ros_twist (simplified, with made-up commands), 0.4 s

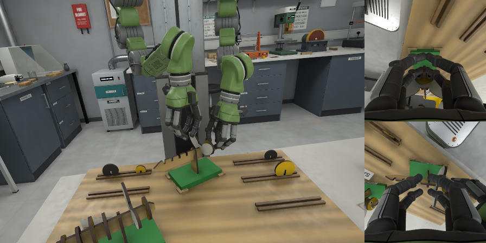R 440 -33 164, 1 0 -100, -58 81 0, 9, tips 19 -13 146, 18 13 146, -18 12 146, -18 -13 146. L 421 71 95, 11 -28 -95, 92 39 0, 0, tips 18 7 143, 18 -5 143, -18 -10 146, -18 6 146. Base. Camera 1011 -63 442, -92 4 -39, 7 99 -8

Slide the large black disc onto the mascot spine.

right_twist: {linear: {x: -0.023, y: -0.227, z: -0.055}, angular: {x: 0.00, y: 0.01, z: 0.60}}
right_gripper: {position: 0.011}
right_thumb: {thumb_x: 0.000, thumb_y: -0.002, thumb_z: 0.003}
right_index: {index_x: 0.000, index_y: 0.003, index_z: 0.002}
right_middle: {middle_x: 0.000, middle_y: 0.004, middle_z: -0.001}
right_ring: {ring_x: 0.000, ring_y: 0.000, ring_z: 0.000}
left_twist: {linear: {x: 0.000, y: -0.001, z: 0.000}, angular: {x: 0.00, y: 0.00, z: 0.00}}
left_gripper: {position: 0.000}
left_thumb: {thumb_x: 0.000, thumb_y: 0.025, thumb_z: 0.012}
left_index: {index_x: 0.000, index_y: -0.033, index_z: 0.022}
left_middle: {middle_x: 0.000, middle_y: -0.033, middle_z: 0.021}
left_ring: {ring_x: 0.000, ring_y: 0.030, ring_z: 0.021}
cmd_vel: {linear: {x: 0.000, y: 0.000}, angular: {z: 0.000}}
